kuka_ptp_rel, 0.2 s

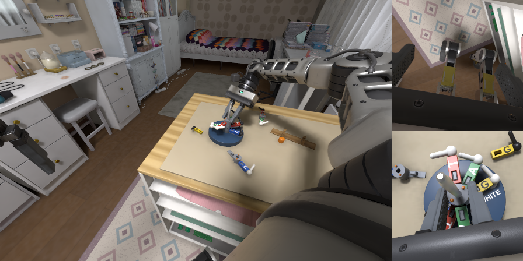R joints 100 70 -118 65 -41 88 -112, 422 -421 94, -9 64 -77, 99 14 0, 27. L joints 111 42 -90 112 -70 97 -108, 378 142 228, 0 0 -100, 0 -100 0, 110. Torso joints 350. Base. Head -34 41. Camera 109 -48 441, 62 -43 -66, -57 -82 0

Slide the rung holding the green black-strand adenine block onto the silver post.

R: PTP_REL {A1 0.11, A2 0.19, A3 0.05, A4 0.31, A5 -0.18, A6 -0.21, A7 0.05}
R: GRIP(43.0)
